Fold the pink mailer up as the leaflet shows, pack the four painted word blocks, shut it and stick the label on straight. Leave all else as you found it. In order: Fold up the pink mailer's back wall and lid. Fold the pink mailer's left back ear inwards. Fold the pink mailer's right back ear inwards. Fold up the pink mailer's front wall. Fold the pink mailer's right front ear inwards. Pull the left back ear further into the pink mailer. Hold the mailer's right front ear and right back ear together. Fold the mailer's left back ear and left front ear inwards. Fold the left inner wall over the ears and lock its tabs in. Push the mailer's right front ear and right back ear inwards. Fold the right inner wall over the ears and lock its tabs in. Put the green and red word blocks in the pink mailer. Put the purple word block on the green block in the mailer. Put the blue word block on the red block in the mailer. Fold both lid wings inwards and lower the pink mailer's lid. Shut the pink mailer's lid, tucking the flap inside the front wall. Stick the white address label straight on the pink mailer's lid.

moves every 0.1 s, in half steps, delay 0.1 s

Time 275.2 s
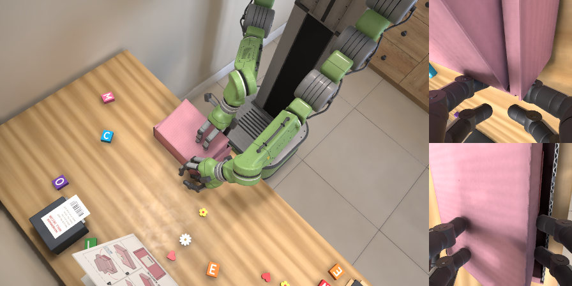C563 R529766387475594476567534566069t518458647i518543646m482543646r482458647e564718476 L512775356439577520548556432016t518516647i518484647m482484647r482516646e599706400

R508496519514500484500t500493500i500507500m500507500r500492499
R508494521516500484500t500494500m500506500
R508492521516502484500r500496500 Li500501499
R508494519514502484500 Li500500499
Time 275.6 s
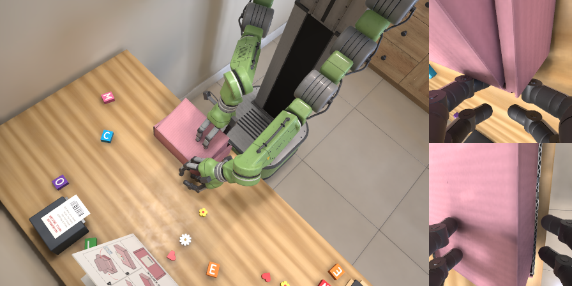C563 R532765391487598487571518569086t518448647i518550646m482550646r482448646e562714473 L512776356439577520548556432015t518516647i518485647m482484647r482516646e600706400

R508504515
R507518511t501502500r500501500
R507528509502500498500
R505530509t501504500r500503501
